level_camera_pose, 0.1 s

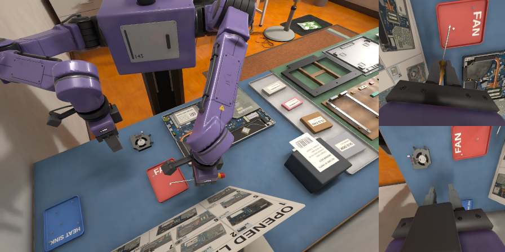R -230 448 307, 0 100 0, 48 0 -88, 32. L 3 531 230, -11 99 4, -16 -6 98, 15. Base. Camera 1390, -3 78 62, 100 4 0
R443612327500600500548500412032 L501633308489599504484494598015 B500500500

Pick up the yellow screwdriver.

R448607329500600500547500412032 L500628312473596511527496596000
